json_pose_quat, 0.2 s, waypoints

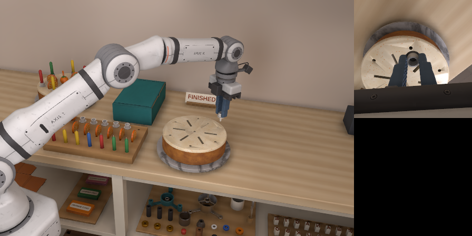R 643 -422 145, 0 1 -100, -55 -84 0, 18. Base. Camera -398 -674 752, 80 32 -52, 39 -92 4
{"arm": {"position": [0.643, -0.422, 0.145], "rotation": [0.002, -0.958, 0.286, 0.003], "gripper": 0.018}, "base": [0.000, 0.000, 0.000]}

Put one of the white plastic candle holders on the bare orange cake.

{"arm": {"position": [0.644, -0.416, 0.136], "gripper": 0.000}}
